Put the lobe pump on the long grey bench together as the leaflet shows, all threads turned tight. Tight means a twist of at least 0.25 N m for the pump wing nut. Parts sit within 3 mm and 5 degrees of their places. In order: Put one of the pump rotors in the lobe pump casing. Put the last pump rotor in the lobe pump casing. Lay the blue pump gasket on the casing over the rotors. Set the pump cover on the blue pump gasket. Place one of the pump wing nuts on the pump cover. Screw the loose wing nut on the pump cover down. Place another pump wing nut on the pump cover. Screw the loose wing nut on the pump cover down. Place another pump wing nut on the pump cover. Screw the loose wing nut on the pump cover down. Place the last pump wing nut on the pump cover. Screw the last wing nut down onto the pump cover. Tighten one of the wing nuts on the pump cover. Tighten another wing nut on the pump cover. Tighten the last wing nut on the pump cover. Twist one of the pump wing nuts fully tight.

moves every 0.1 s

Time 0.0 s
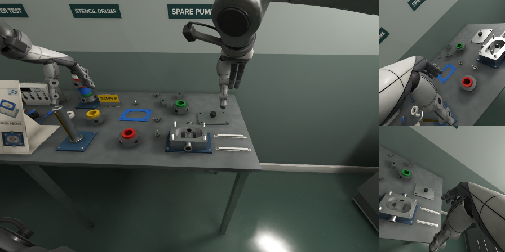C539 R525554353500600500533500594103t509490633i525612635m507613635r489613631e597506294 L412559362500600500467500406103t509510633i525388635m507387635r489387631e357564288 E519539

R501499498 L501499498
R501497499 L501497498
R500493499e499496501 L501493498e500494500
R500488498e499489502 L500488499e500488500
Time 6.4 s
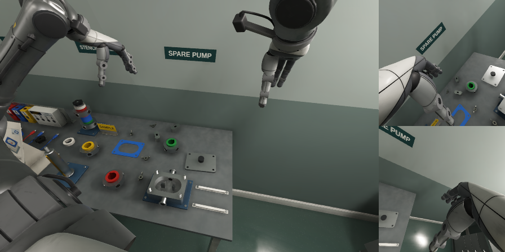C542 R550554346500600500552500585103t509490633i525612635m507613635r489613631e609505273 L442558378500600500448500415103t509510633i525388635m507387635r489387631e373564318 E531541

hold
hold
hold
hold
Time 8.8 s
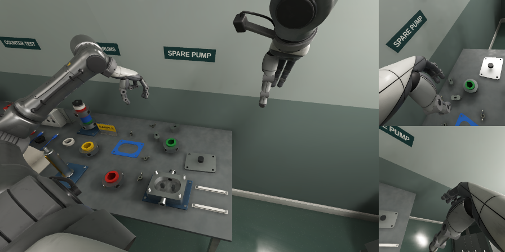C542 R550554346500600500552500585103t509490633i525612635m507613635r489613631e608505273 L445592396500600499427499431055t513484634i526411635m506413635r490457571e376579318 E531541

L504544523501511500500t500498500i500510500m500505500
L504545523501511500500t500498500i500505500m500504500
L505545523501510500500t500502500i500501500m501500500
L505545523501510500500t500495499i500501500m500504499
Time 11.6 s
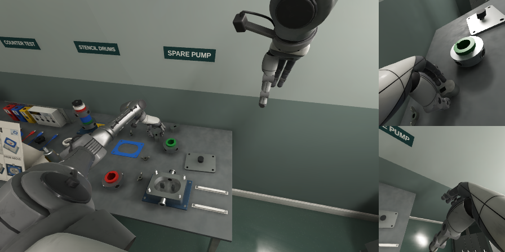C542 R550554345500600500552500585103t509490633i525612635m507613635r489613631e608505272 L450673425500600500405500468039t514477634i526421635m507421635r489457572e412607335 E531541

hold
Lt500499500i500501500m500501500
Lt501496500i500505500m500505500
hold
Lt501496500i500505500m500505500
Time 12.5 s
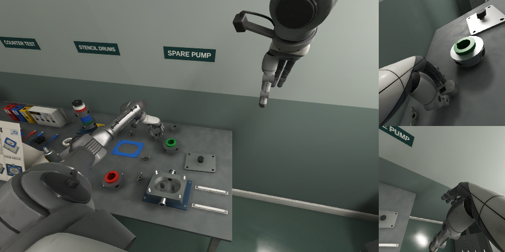C542 R550554345500600500552500585103t509490633i525612635m507613635r489613631e608505272 L450673425500600500405500468025t515472635i526430636m507429635r489457572e412607335 E531541

Lt500492498i499504498m500504498r500500499
Lt502482494i499508497m499508496r500500497
Lt502475491i498512496m499512495
Lt502477493r500500497
Lt502477493i498513497m500512496r500500497
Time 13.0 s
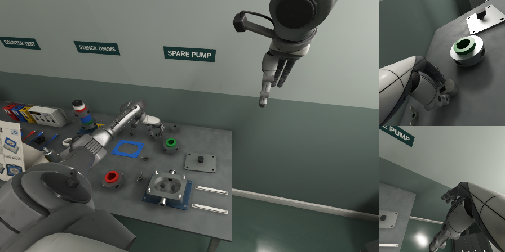C542 R550554345500600500552500585103t509490633i525612635m507613635r489613631e608505272 L450673425500600500405500468021t515469633i525431635m506431634r489457568e412607335 E531541

Lt502477493r500500497
Lt502477492r500500497
Lt502476492i499511496r500499497
Lt502476492m499510496r500499497
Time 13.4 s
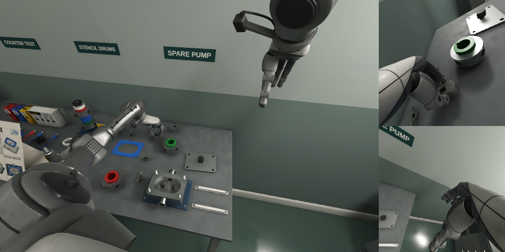C542 R550554345500600500552500585103t509490633i525612635m507613635r489613631e608505272 L450673425500600500405500468021t515470634i525432635m507432635r489456564e412607335 E531541

L501497498t502476492r500499497
L501496497t502476492
L501496497t502476492r500499498
Lt501476492
Lt501476492r500498499
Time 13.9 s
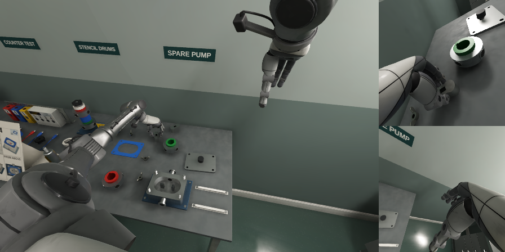C542 R550554345500600500552500585103t509490633i525612635m507613635r489613631e608505272 L450673424500600500405500468021t515469634i526432635m507431635r489455561e411607334 E531541

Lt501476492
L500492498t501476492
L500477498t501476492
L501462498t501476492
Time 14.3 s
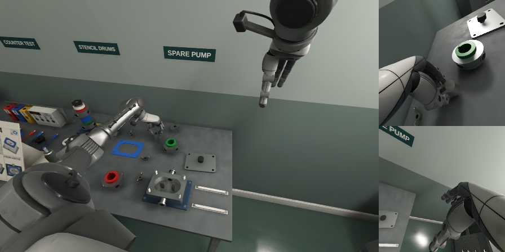C542 R550554345500600500552500585103t509490633i525612635m507613635r489613631e608505272 L450667424500600500405500468021t515469634i526432635m507431635r489453560e410606334 E531541

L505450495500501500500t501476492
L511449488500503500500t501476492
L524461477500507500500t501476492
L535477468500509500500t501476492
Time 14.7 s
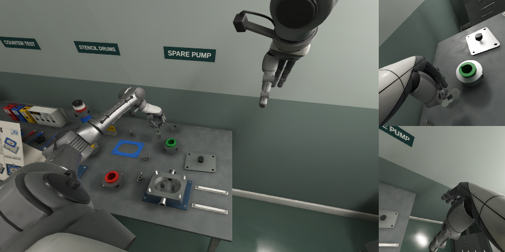C542 R550554345500600500552500585103t509490633i525612635m507613635r489613631e608505272 L457650418500600501403500474000t519452629i524440632m506440632r489453560e403601333 E531541

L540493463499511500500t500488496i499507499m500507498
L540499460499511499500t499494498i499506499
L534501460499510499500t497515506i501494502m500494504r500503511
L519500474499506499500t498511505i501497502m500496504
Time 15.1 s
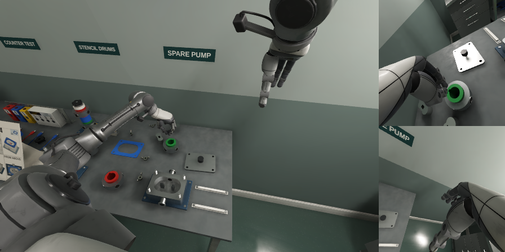C542 R550554346500600500552500585103t509490633i525612635m507613635r489613631e608505272 L471649403500600501401500488002t518457632i525438634m506440633r490456566e401605329 E531541

Lt499506504i501499502m500499503
Lt500498502m500503501
Lt501496501i500505500m500504500
L500498499500499500500t500502500i500499500m500497500
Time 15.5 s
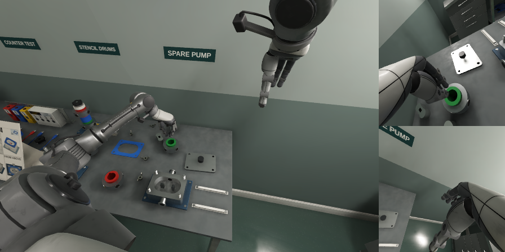C542 R550554346500600500552500585103t509490633i525612635m507613635r489613631e608505272 L472649403500600500401500489001t517458635i526440636m506442635r489456571e401605328 E531541

L494498505501496500500t499507500i500495500m500492500
L486498512501492500500t498510500i500490500m500489500
L480497519500487500500t498511500i500489500m500489500
L476497524500484500500t498511499i500489500m500489500
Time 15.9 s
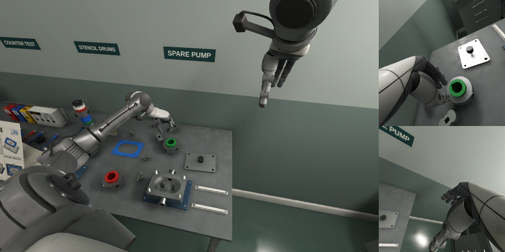C542 R550554346500600500552500585103t509490633i525612635m507613635r489613631e608505273 L466649409500600500403500475024t515470635i525429635m507429635r489456571e400605328 E531541

L476497525500484500500t499509499i500491500m500491500
L477497523500485501500
L481497519501488501500
L485497514501491500500
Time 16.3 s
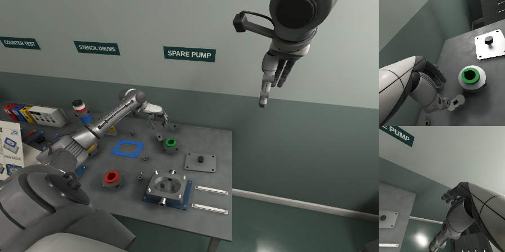C542 R550554346500600500552500585103t509490633i525612635m507613635r489613631e608505272 L457648418500600500409500458038t514476634i525422635m507422635r489456571e400603329 E531541

L491498507501494500500
hold
hold
hold
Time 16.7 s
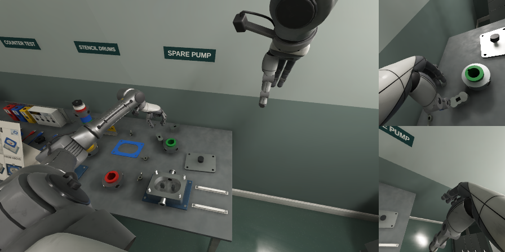C542 R550554346500600500552500585103t509490633i525612635m507613635r489613631e608505272 L455648420500600500412500453039t514477634i525422635m507421635r489456571e400603329 E531541

L501510498
L500523498
L500532499
L501534499500500500500
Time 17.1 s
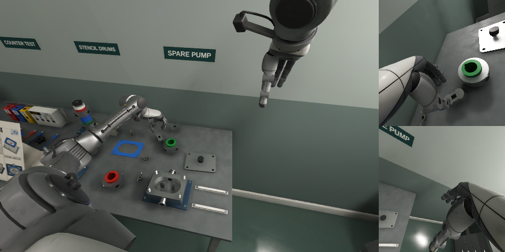C542 R550554346500600500552500585103t509490633i525612635m507613635r489613631e608505272 L455659420500600500412500453039t514477634i525422635m507421635r489456571e402606328 E531541

L501533498
L500531498
L500525498
L500518498
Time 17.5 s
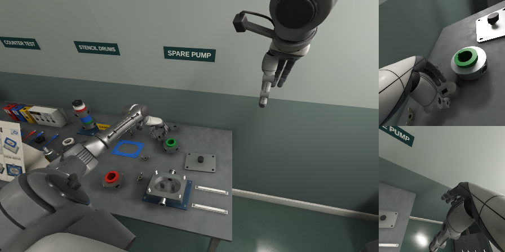C542 R550554346500600500552500585103t509490633i525612635m507613635r489613631e608505272 L455671420500600500412500453039t514477634i525422635m507421635r489456571e406611327 E531541

L500508499
hold
hold
L500499498
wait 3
L500499498
hold
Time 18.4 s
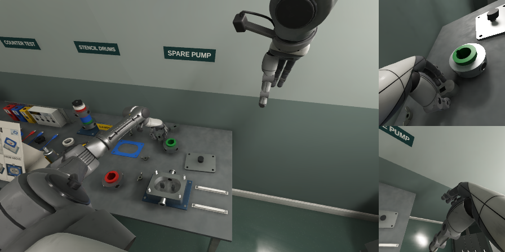C542 R550554346500600500552500585103t509490633i525612635m507613635r489613631e608505272 L455673420500600500412500453039t514477634i525422635m507421635r489456571e407612327 E531541

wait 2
Lt500497500i500504500m500503500
L500498499t501496500i500505500m500505500
Li500505500
Lt500497501i500505500m500505500
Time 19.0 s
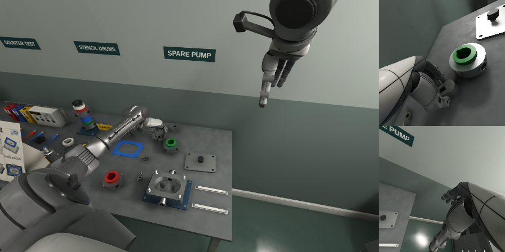C542 R550554346500600500552500585103t509490633i525612635m507613635r489613631e608505272 L455673420500600500412500453032t515474634i525426636m507425635r489456571e407612327 E531541

Lt500497501i500505500m500505500
Lt501497500i500505500m500505500
Lt501495500i500501500m501500500
Lt500495499i500503499m500502499
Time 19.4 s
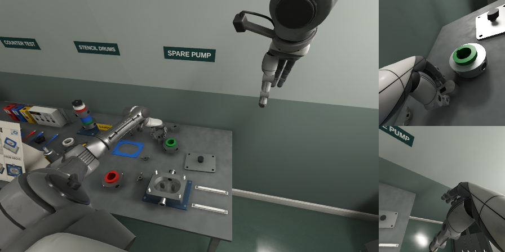C542 R550554346500600500552500585103t509490633i525612635m507613635r489613631e608505272 L455673420500600500412500453025t515471635i526430636m507430636r489456571e407612327 E531541

Lt501485496i499507498m500506498r500500498
Lt502477492i498512496m499512495r500500497
Lt502475491i498514496m499513495r500500497
Lt502475491r500500497
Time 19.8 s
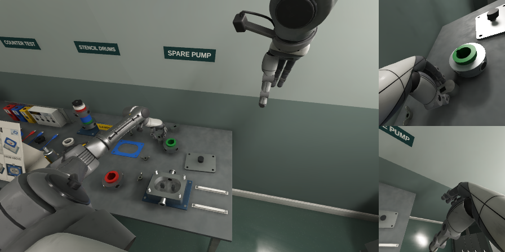C542 R550554346500600500552500585103t509490633i525612635m507613635r489613631e608505272 L454673420500600500412500453021t515469634i525431635m507431635r489456568e407612327 E531541

Lt502475492r500500497
Lt502475492r500500497
Lt502474491r500500497
Lt502474491r500499497
